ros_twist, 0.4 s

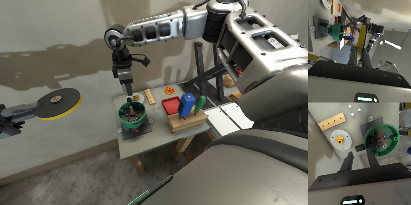R 476 -121 193, 1 0 -100, -96 29 -1, 40. L 452 170 260, -8 -100 0, 0 0 100, 13. Base. Head -30 48. Camera 108 -39 502, 58 -33 -74, -50 -87 0

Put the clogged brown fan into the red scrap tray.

right_twist: {linear: {x: -0.159, y: 0.060, z: -0.034}, angular: {x: 0.01, y: 0.00, z: 0.00}}
right_gripper: {position: 0.040}
left_twist: {linear: {x: 0.000, y: 0.000, z: 0.000}, angular: {x: 0.00, y: 0.00, z: 0.00}}
left_gripper: {position: 0.000}
cmd_vel: {linear: {x: 0.000, y: 0.000}, angular: {z: 0.000}}
head: {pan: 0.00, tilt: 0.00}
